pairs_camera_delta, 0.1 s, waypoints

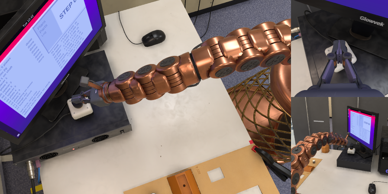R -237 8 938, -86 16 49, 4 -93 37, 0. Camera 1076, 0 -37 -93

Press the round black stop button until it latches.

position x=+2 y=-1 z=-9 rotation rx=+0.1 ry=+0.0 rz=+0.3
